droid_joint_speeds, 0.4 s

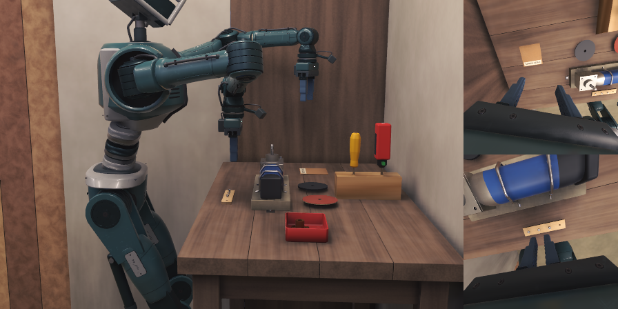R joints 102 29 -108 129 -90 73 -76, 307 -71 128, 1 1 -100, -10 -99 -1, 15. L joints 112 33 -109 65 110 -92 2, 573 246 278, 0 -1 -100, -47 -88 0, 62. Torso joints 433. Base. Camera 261 -1748 448, 2 98 -18, 100 -2 0

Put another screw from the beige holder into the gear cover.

[-0.35, 0.02, -0.41, 0.05, -0.66, -0.23, 0.21, 0.86, 0.00, 0.00, 0.00, 0.00, 0.00, 0.00, 0.00, 0.44, -0.002, 0.000, 0.000, 0.000]
